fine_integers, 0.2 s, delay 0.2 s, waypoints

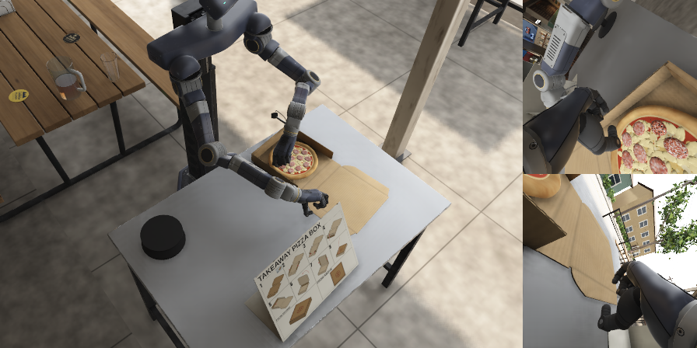R 750 -136 885, 55 6 -83, 32 91 28, 28, tips 16 17 107, 16 76 108, 6 44 74, -10 40 66, -21 39 60. L 503 -73 923, 25 2 -97, -6 100 0, 16, tips 17 -25 106, 17 -68 107, 6 -44 74, -10 -40 66, -22 -39 60. Base. Camera 1209 -1069 2389, -39 48 -79, 74 67 4
74981,-13581,88464,5261,25157,2476,2800,1627,1681,10671,1611,7607,10759,633,4355,7412,-977,4032,6605,-2106,3864,5977,50283,-7270,92273,-892,28863,173,1564,1713,-2512,10598,1715,-6793,10738,612,-4359,7373,-978,-4015,6586,-2160,-3919,5963,0,0,0

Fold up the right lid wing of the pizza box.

75038,-13556,87932,5338,25075,2811,2803,1622,1691,10663,1600,7596,10757,634,4356,7422,-1011,3986,6563,-2162,3954,5892,47296,-10798,91419,-268,29272,60,1205,1713,-2712,10598,1715,-6493,10738,607,-4364,7460,-993,-4045,6650,-2140,-3921,5970,-2,-6,-2
